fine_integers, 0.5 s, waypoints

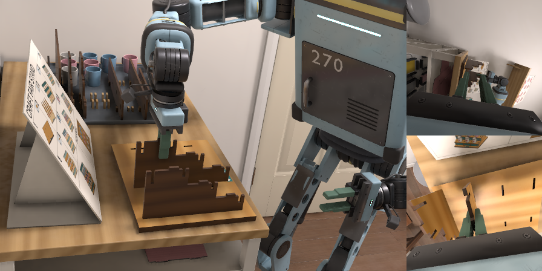R 557 -162 122, 0 0 -100, -48 -88 0, 5. L 308 139 51, 90 -43 1, -1 1 100, 24. Base. Camera 1312 582 724, -68 -57 -46, -68 72 12
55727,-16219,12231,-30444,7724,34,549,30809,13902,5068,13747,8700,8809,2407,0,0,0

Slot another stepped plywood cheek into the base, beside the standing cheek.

55658,-16233,11095,-30443,7730,49,0,30798,13895,5064,13748,8701,8809,2407,1,-3,0
